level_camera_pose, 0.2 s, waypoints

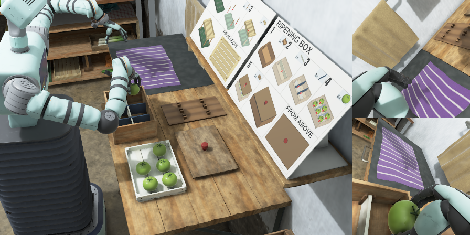R -201 1006 1454, 0 100 -1, 42 1 91, 51, tips 13 5 105, 18 69 106, 4 68 105. L -301 892 1705, 1 100 -1, -97 0 -24, 81, tips 12 8 104, 18 -87 105, 3 -87 106. Base. Camera 1149, 0 63 78, 100 0 0
R450752614500600499542501591051t500500500i500500500m500500500 L425723676501600499403500476081t500500500i500500500m500500500 B500500500

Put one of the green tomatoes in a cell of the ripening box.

R449752620501600500541500591036t500510500i500493500m500497499
